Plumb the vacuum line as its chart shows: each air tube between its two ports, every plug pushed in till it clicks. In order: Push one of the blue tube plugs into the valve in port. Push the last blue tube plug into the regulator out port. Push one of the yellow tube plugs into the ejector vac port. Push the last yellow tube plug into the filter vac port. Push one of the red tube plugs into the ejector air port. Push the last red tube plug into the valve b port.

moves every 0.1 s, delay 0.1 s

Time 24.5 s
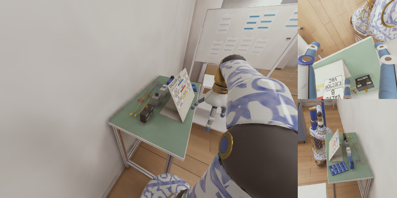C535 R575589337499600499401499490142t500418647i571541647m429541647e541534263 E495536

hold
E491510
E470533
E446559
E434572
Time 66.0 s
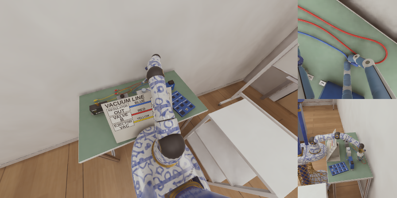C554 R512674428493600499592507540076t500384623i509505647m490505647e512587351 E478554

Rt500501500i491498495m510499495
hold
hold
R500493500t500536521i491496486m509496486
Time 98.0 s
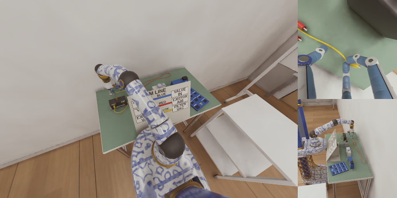C554 R426667390506600503411507455037t500436647i508501638m491501638e480580335 E478554

R544473526499515501500
R547476527499517501500
R549478526500519501500
R551480523500521501500
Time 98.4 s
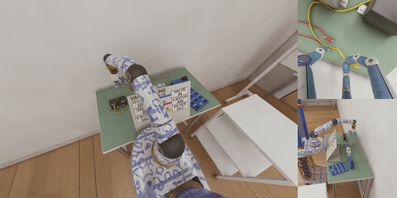C554 R443655400504600501403505475037t500436647i508501638m491501638e491573338 E478554

R555482518500523501500
R556485512500525501500
R558488501500528501500
R557491491500530502500
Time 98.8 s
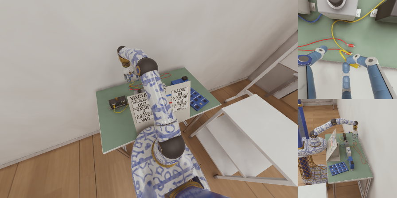C554 R465648408503600501400503508037t500436647i508501638m491501638e503566338 E478554

R556494481500531502500
R553497475500530501500
R551500470500528500500
R550502467500526500500
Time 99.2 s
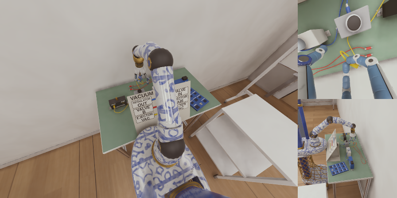C554 R489645402500600501414500551037t500436647i508501638m491501638e515551330 E478554

R549505465500523501500
R548507465500520501500
R547510467499517500500
R547514470499514500500
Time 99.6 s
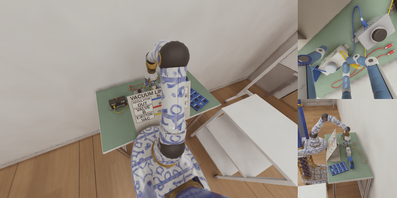C554 R510647387500600502436498577037t500436647i508501637m491501638e522541318 E478554

R546521478498511500500
R545527487498510499500
R536529500498509499500
R524526508498507499500
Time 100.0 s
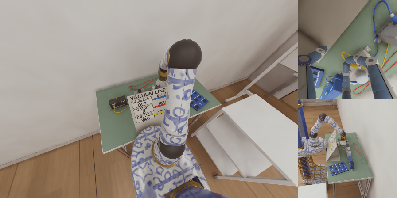C554 R529656378500600500452500588037t500436647i508501637m491501638e528539315 E478554

R514519509498504499500
R509512507499503499500
hold
R501501501
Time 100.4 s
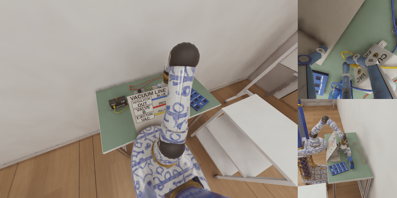C554 R537664381501600498459502591037t500436647i508501637m491501638e531544323 E478554

hold
hold
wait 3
R502501504501501500500
R505502507501502500500
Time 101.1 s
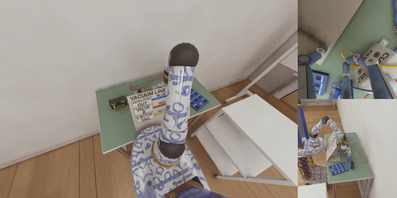C554 R537665381501600498459502591037t500436647i508501637m491501638e531545323 E478554

R506503508501502501500
R505503508
R503504507
R502505507501501500500
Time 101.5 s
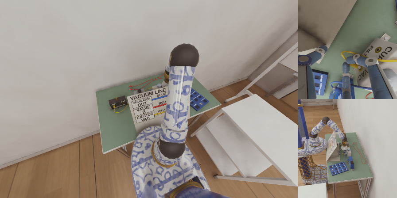C554 R539666384500600499461501592037t500436647i508501637m491501638e532546325 E478554

R500502505502501500500
R498499504503500501500
R496498504506500503500
R495499506509500504500
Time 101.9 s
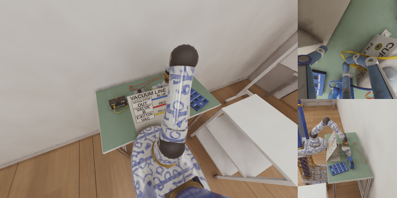C554 R539667387500600501462499592037t500436647i508500637m491500637e533547326 E478554

R495499508510500504500
R496499510510500503500
R495499511506500502500
R495499511
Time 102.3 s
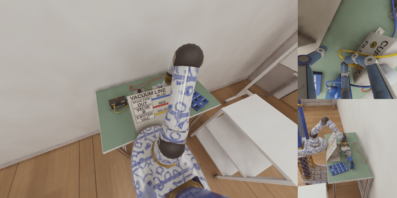C554 R538667389494599515463484591039t500436647i508495635m491495635e536545324 E478554

R495500510i492506498m508507498
hold
R499499502i492508499m508509499
R500499497499500500500
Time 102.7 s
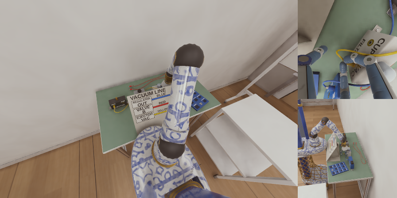C554 R537667391494599515463484591040t500436647i508494635m491493635e535546325 E478554

R502499494497499499500
R502499493496499498500
hold
R500499498
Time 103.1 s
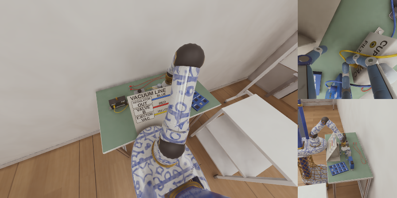C554 R538667388495599512462487592038t500436647i508502638m491501638e535545323 E478554

hold
hold
Ri509505502m491505502
Ri510506502m490507502
Ri510506502
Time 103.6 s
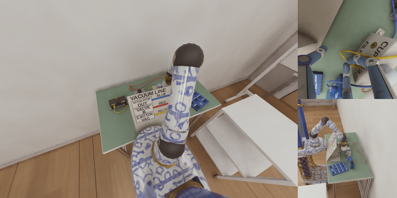C554 R538667388495599511462488592042t500436647i510505638m488504638e535545323 E478554

Ri511506504m490507504
Ri503502504m498502504
Ri498500503m504499503
Ri496499502m506498502
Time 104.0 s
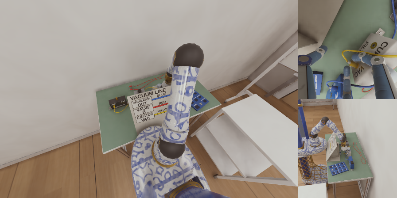C554 R538667388495599511462488592057t500436647i520510642m478511642e535545323 E478554

Ri497499503m504499503
Ri499500503
hold
hold
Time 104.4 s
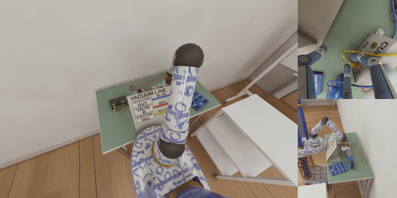C554 R538667388495599511462488592052t500436647i517510646m483510646e535545323 E478554

R501487496500498500500
R500473492499496499500
R492460488498490498500
R479454489497482497500
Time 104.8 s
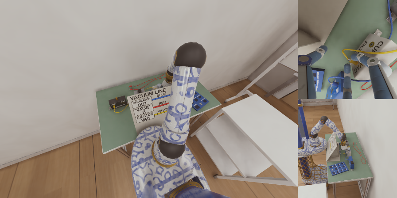C554 R538661386496599511460488591052t500436647i517510647m483510646e535542319 E478554

R462459498496475496500
R446469508495470495500
R438484518495466495500
R436496524496463495500
